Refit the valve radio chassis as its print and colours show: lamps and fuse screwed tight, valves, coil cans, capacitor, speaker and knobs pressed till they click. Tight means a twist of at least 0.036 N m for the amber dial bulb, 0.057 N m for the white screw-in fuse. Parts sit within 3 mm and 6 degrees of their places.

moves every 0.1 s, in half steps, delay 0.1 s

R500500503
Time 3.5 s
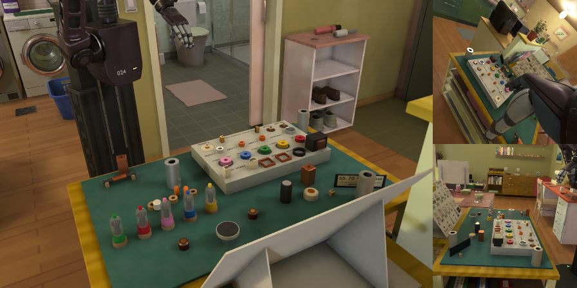C530 R467575558500600501574500432080t513490603i518589604m503590605r489590602l476588586e394515536

hold
Ri501500500r500491501l500498501
Rm501500500r500464495l502480506
Ri502500500m502500500r502446473l505455497
Rr502455456l506447474
Rl504465460
hold
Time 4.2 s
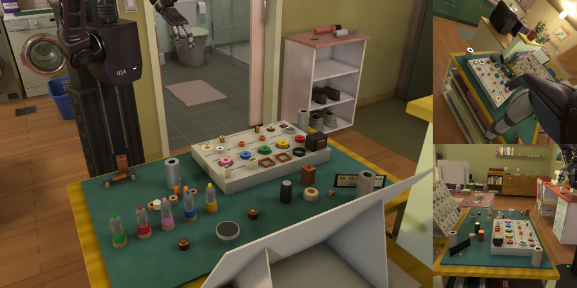C530 R467575558500600501574500432080t513490603i520589604m505590605r491534570l481536576e394515536

Rl500501485
Rt500501500i500499500m500499500r500500495l500501496
R493500486t500512501i500485501m500488500l500500498
R481500464500498500500
R465500435500496500500t500515501i500487500m500488500
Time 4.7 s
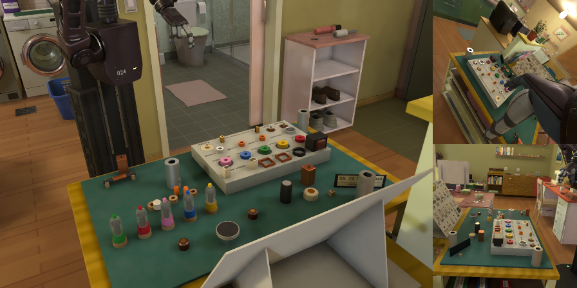C530 R466575556500600501574500432074t513495604i520581605m505584605r491533556l482533551e392516533

R454500414500494500500t500512500i500491500m500488500
R449500404500492500500t500506500i500495500m500490500e421530433
R448500403499492502500t500505500i500496500m500495500
R449498404499494502500t500505500i500498500
R448500403499494502500t501515499i500493500m500495499r500501498l501500498
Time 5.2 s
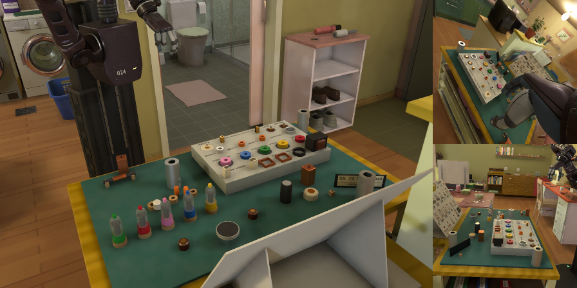C530 R454575533500600501578500437048t513509605i520569605m505569605r491533555l482533550e372525516

R451498403498494499500t500505500i500497500m500496500r500501500l501500500
R448500403500494500500t500498500i500501500m500499500e424556463
R448500403499494502500i500503500r500500501l500500501e428556472
R448498403499494502500e434558477
R451498403497494500500e441558480
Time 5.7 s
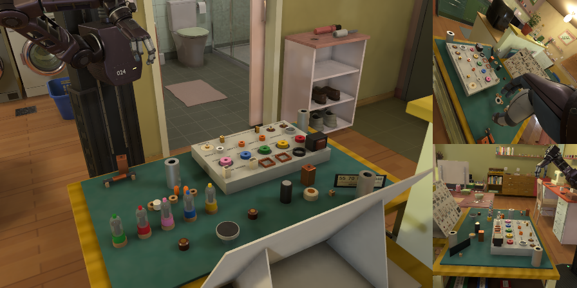C530 R440575507500600501581500442042t513512605i520568605m505568605r491534555l482533550e353540506

R449498401497494500500e449556484
R449500401499494502500e456552487
R448500403499494502500e465544492
R449500404499492502500e471538494
R451498405497492500500e482532493
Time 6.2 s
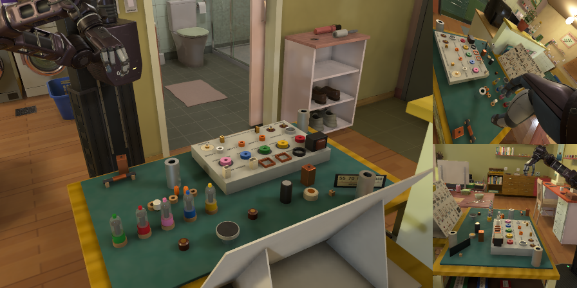C530 R426575481500600501584500446044t513511605i520568605m505568605r492534555l482533550e343552503

R449502404499494502500e487528494
R449506404500494500500e495520493
R454518411498494499500e498518493
R459534420497494500500
R464552434
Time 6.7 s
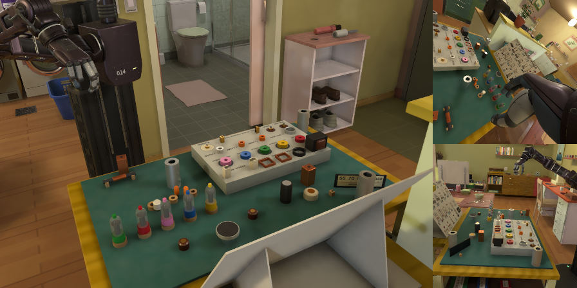C530 R414578456501600501587500451044t513511605i520568605m505568605r492534555l482533550e342558501

R472566449499496502500
R482574465
R491578480
R496572492
R498560499
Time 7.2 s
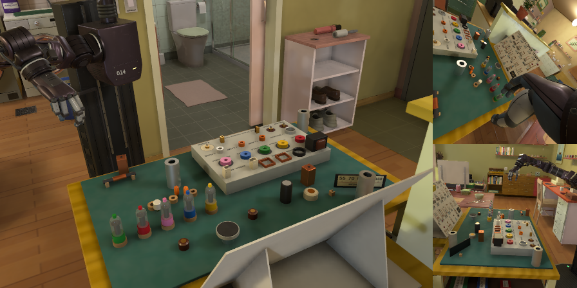C530 R408596446500600500589501454044t513511605i520568605m505568605r492534555l482533550e340566500

R499540502
R500518503
hold
hold
hold
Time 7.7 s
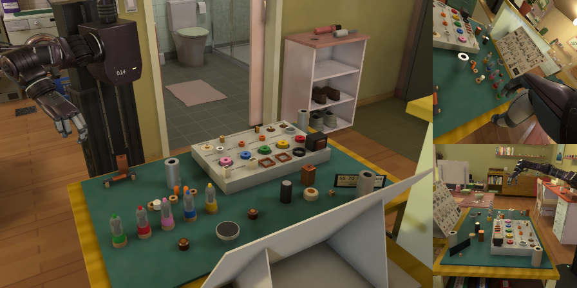C530 R408603445500600500589500453044t513511605i520568605m505568605r492534555l482533550e339569500

hold
hold
R502498504
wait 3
B505502502
B517506507
B532512513
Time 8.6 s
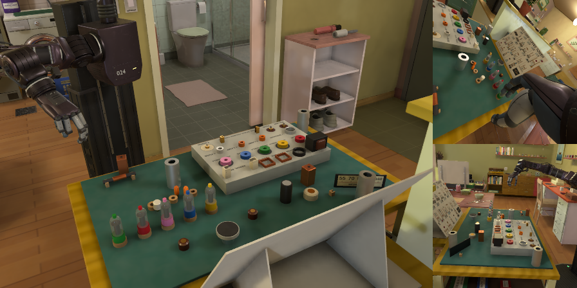C530 R409603445500600500589500454044t513511605i520568605m505568605r492534555l482533550e342569498

R513502497 B544516518
B549518520
B546517519
B536514514
B520508508
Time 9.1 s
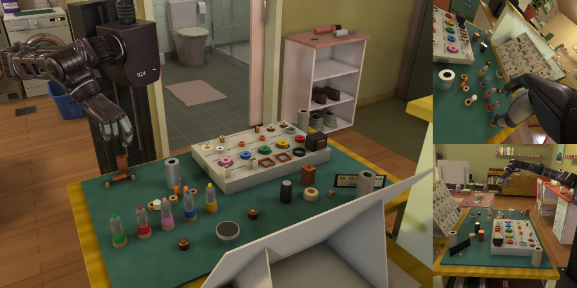C530 R443603438499600500591501460044t513511605i520568605m505568605r492534555l482533550e372568487

B511504504
B515504507
B530508512
B544512518
B551514520
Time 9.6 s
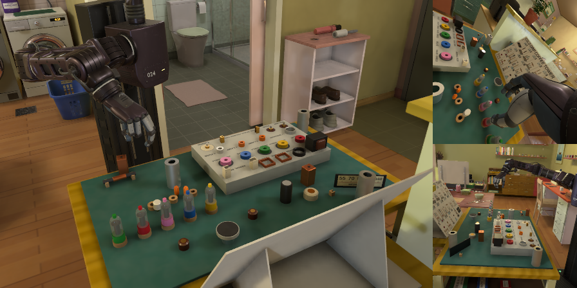C530 R456602436501600500593499462044t513511605i520568605m505568605r492534555l482533550e388568481

B549514520
B540512516
B523507509
hold
hold
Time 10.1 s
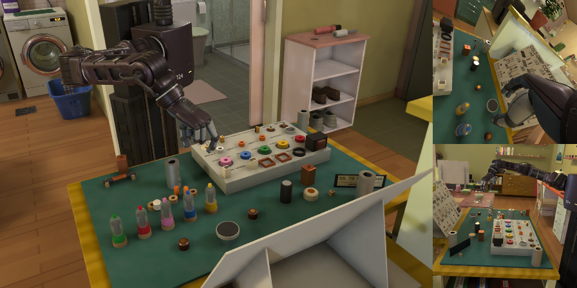C530 R487603430499600500595501468044t513511605i520568605m505568605r492534555l482533550e409569474

hold
hold
hold
hold
hold
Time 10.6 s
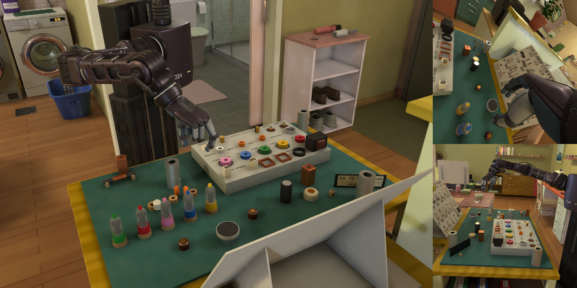C530 R486603430500600500595500467044t513511605i520568605m505568605r492534555l482533550e409568474

hold
R488500480500502500500t500497500i500503500m500503500
R477504455500504500500
R468514435500504500500
R463524426498506499500
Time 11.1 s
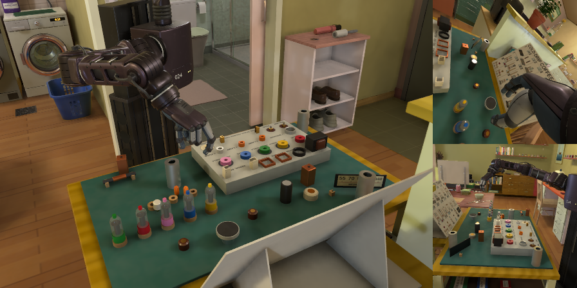C530 R482604424500600500594500466048t513509605i520570605m505570605r492534555l482533550e411569473

R465540430498506499500
R470554442498506499500
R477566458
R484572472499502502500
R491576485
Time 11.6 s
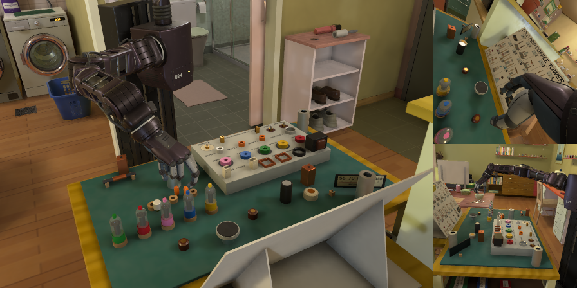C530 R475617409501600500593500462049t513508605i520571605m505571605r492534555l482533550e417574471

R497576495e510524498
R498574499e511524496
R499572502e513522497
R500574503e513528497
R502570504
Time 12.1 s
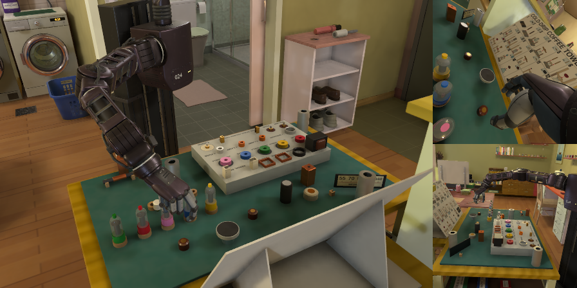C530 R474637407500600500592500462049t513508605i520571605m505571605r492534555l482533550e420580470

R500562503
R500550503
R500528503
hold
hold
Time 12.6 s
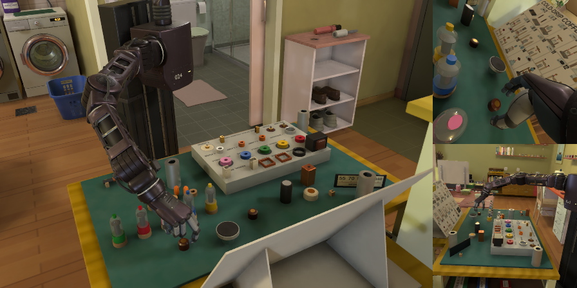C530 R474650407500600500592500462049t513508605i520571605m505571605r492534555l482533550e423586470

hold
hold
R506512502t500505500i500495500m500495500
R510526500
R507532501t500505500i500495500m500495500
R504528501t500504500i500498500
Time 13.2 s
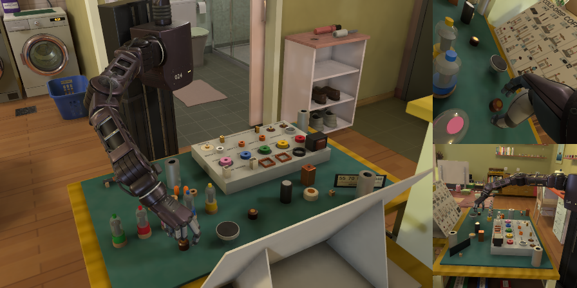C530 R475653406500600500592500462042t513512605i520566605m505567605r492534555l482533550e425589470

R500516503t501518497i499491499m500491498r500500498l500500498
Rt500506499i500496499m500496499r500499500l500500499
Rt501518495i499490498m500490497r500500498l500500498
R500498503t499492501i501503500m500503501r500500501l500500501
Rt499499501i501498501m500498501
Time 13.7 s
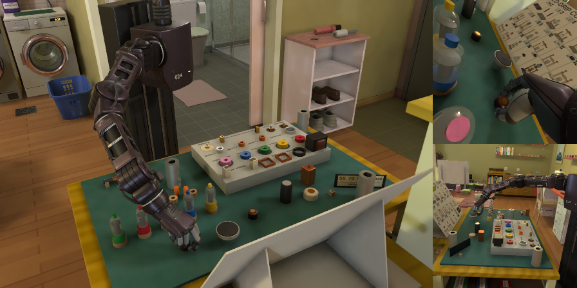C530 R475657406500600500592500462020t513525602i519559604m505558603r492534554l482533549e426590470

Rt500502500i500498500
Rt503524492i499488497m500488496r500500499l501500499
Rt505539480i497479493m499480491r500500497l501500498
Rt500502500i500498500m500498500r500500501l501500500
Rt501517494i499490498m500489497r500500499l500500499
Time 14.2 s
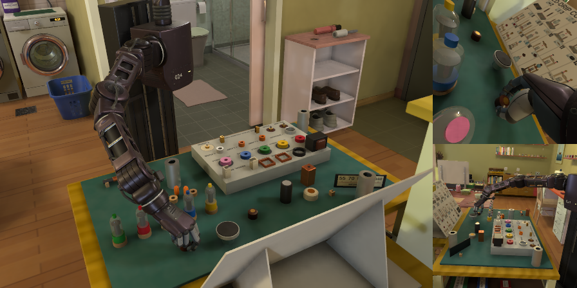C530 R475657406500600500592500462016t513528603i519557604m505557604r492534553l482533549e427590470

Rt504532483i498481493m500482492r500501498l500500498
Rt504535481m499481491r500500497
R500494503t504533483
R499470504t503529486i499484495m500483493r500500498l501501498
R502442507t502526488i499485495m502485494r500500498
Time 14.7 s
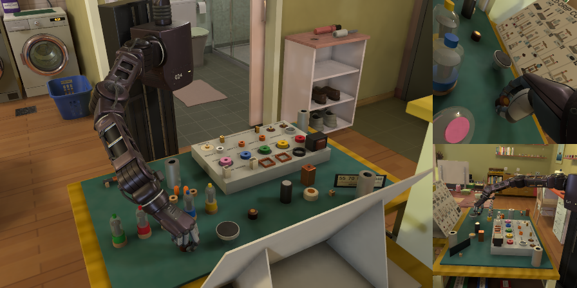C530 R475656406500600500592500462015t514528603i518556605m503556604r492534552l482533547e426589470

R507418516t501522491i499487497m502488496r500500498l500501498
R514408530t500519493i499490497m500489496r500500498l500500498
R525414549t500515495i499492498m499491497r500501498l500500498
R536426566t499511496i499494498m500493497
R547450582500498500500t500509497i499496499m500494498r500501499l500501499
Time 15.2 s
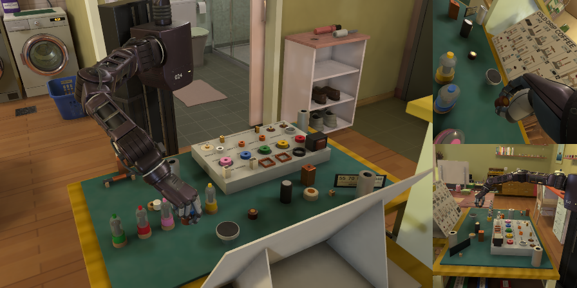C530 R479636413500600499592500462017t513526604i520555605m505557605r492534549l482534544e415578471

R553470593t500508498i499497499m500495498r500501499
R558486599t501510497i500496499m500494498
R561494602501498498500t501516495i499493498m500491497
R563498606t502518494i499492498r499501499
R562498605t502519493i499491497m499490496
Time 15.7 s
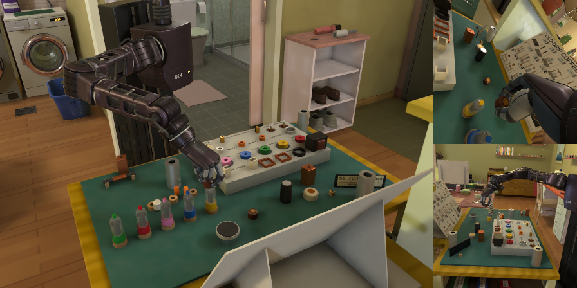C530 R493630437500600499593499463017t512526604i520555605m506557605r492535547l482535543e412575472

R560500603502498501500
R560500603t502518494i499492498e542482493
R560500601501498498500e549478494
R560498603501498498500
R560500603t501516495m500491497
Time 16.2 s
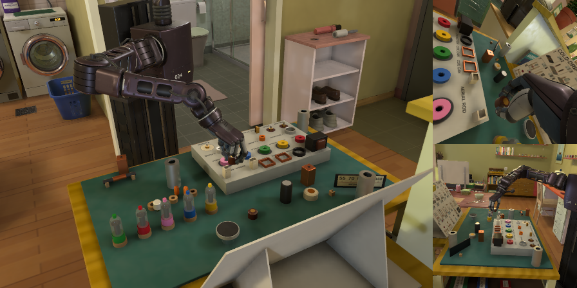C530 R509630463500600499594499465017t513526604i520555605m505557605r491536547l482535543e423571470

R560500603502498501500t501514495i499493498
R560500603t501513496i499494498m500492498e583482503
R560498603501498498500t501512497m500493498e586482509
R560498603t501511497i499495499e595486516
R560500603500498500500e599490521
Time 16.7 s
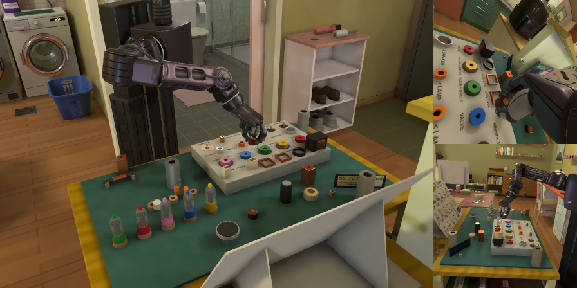C530 R525630490500600500594500466017t513526604i520555605m505557605r491536547l482535543e445567472

R562500605500498500500t501511497i499496499m500494498e601492528
R561498602t501510497e599492537
R560498601501498498500t500509497i499496499m501495498e595494545
R558498602t500508498
R558498602500498500500t500509497
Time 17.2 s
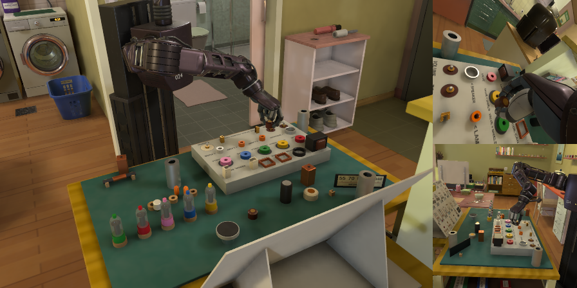C530 R540630516500600500595500468018t513525604i520556605m505557605r491536547l482535543e471565482

R557502601500498500500t501511497i499495499m500494498
R555512597t501512497e580510566
R550526585498498499500t501513496i499494498m499493498e572516567
R533540558498498499500
R514546530t501511497i499495499
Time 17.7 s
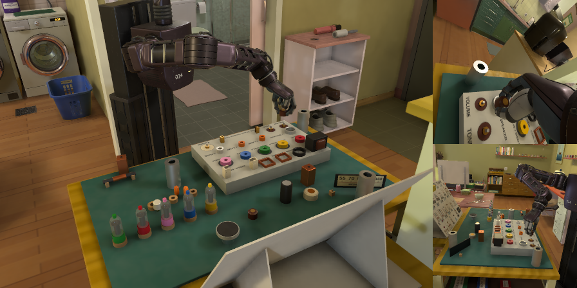C530 R554634540500600499595500469017t513526604i520555605m505557605r491536547l482535543e491569498

R504530508m500494498
hold
R499500502
Rt501510497
Rt501509497i500496498m500495498
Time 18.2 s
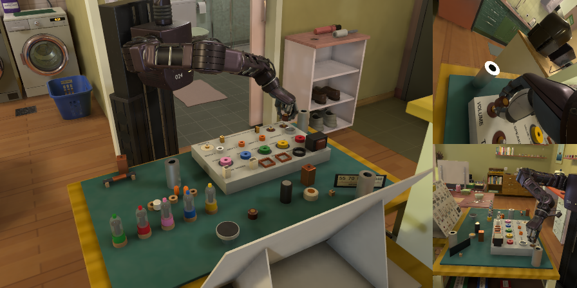C530 R556639541500600500595500470018t513525604i520556605m505557605r491536547l482535543e492572499

Rt500508498i500496499
hold
R497500500t501512497i499495499m500494498
Rt501514495i499494498m500493497
Rt501514496m500492498
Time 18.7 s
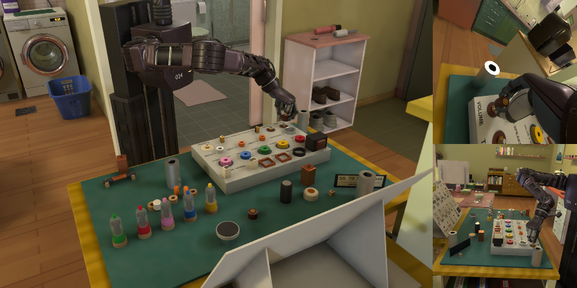C530 R555639541500600500595500470017t513525604i520555605m505557605r491536547l482535543e492572499

Rt501513496m500493498
hold
R497502503501500498500m500492497
R492508504504500498500
R490510502504500498500
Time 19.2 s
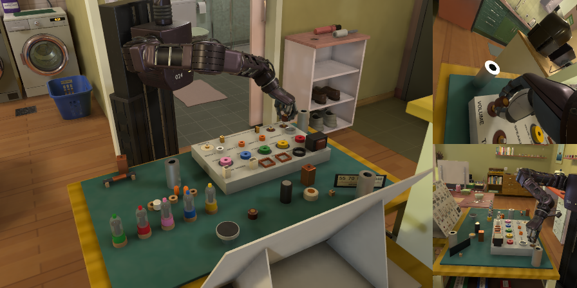C530 R555640542501600501595500470017t513526604i520555605m506557605r491536547l482535543e491573498

R494508501
R499508502
R499510504
R499508504
hold
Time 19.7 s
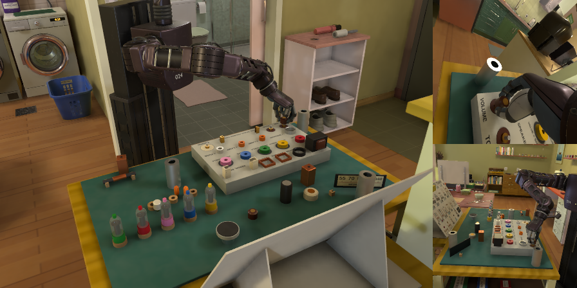C530 R554642541501600502595499469017t513526604i520555605m506557605r491536547l482535543e491575498

hold
hold
R499502504t501507498i499497499m500496499
R499506504t500499500i500499500m500499500
Rt500498500i500502500m500502500
